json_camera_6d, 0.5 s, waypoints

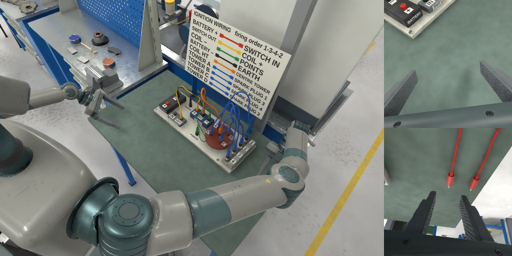R 310 228 1013, -41 84 37, 73 54 -41, 46. L -375 -59 1213, 70 43 57, 1 80 -60, 120. Base. Camera 1005, 1 -61 -80
{"right": {"position": [0.310, 0.228, 1.013], "rotation": [0.542, -0.102, 0.834, 0.734, 0.540, -0.411], "gripper": 0.046}, "left": {"position": [-0.375, -0.059, 1.213], "rotation": [0.715, -0.425, -0.556, 0.006, 0.798, -0.602], "gripper": 0.120}, "base": [0.000, 0.000, 0.000]}

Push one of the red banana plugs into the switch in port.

{"right": {"position": [0.311, 0.243, 1.033], "rotation": [0.543, -0.103, 0.833, 0.734, 0.539, -0.412], "gripper": 0.028}, "left": {"position": [-0.375, -0.059, 1.213], "rotation": [0.715, -0.424, -0.556, 0.006, 0.798, -0.602], "gripper": 0.120}, "base": [0.000, 0.000, 0.000]}
